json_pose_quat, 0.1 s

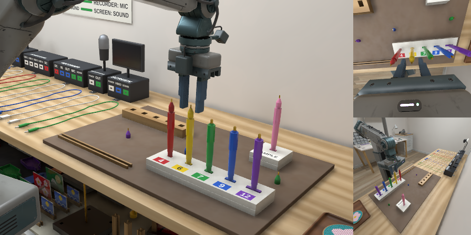R 411 -361 986, -1 0 -100, -23 -97 0, 34. Camera -398 -722 1281, 84 41 -35, 45 -89 3
{"arm": {"position": [0.411, -0.361, 0.986], "rotation": [0.002, -0.993, 0.116, 0.003], "gripper": 0.034}}

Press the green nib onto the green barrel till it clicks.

{"arm": {"position": [0.411, -0.361, 0.987]}}
